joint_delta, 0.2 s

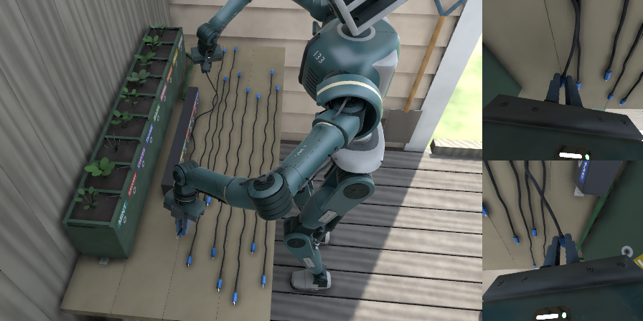R joints 100 42 -124 91 -101 69 -58, 524 -303 923, 15 -27 -95, 93 37 4, 11. L joints 85 60 -111 95 -114 71 -67, 476 404 878, 12 29 -95, -93 36 -1, 12. Torso joints 449. Base. Camera 214 1028 1961, 8 -64 -76, -99 -12 -1

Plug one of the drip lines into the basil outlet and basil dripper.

R525484519548490501463489 L509514496568476499456489 B500500500
